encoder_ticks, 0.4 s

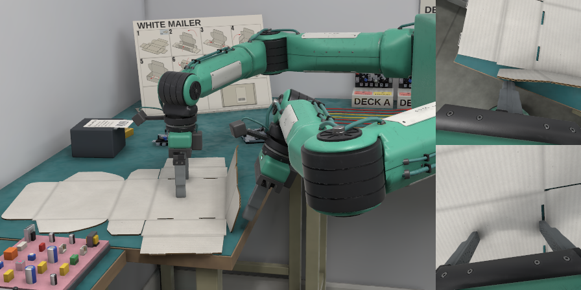R joints 88 29 -93 88 88 -86 59, 641 -125 15, 0 0 -100, -1 -100 0, 109. L joints 84 38 -92 128 58 -88 90, 504 111 33, 43 -1 -91, -2 -100 0, 0. Torso joints 486. Base. Camera 549 1372 524, 1 -96 -27, -100 0 -2
3046,2383,993,3047,3047,1071,2719,109,3008,2484,1006,3508,2708,1041,3068,0,486,0,0,2048

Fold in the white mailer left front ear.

3038,2379,985,3043,3042,1074,2716,110,3008,2483,1006,3504,2710,1042,3066,0,485,0,0,2048
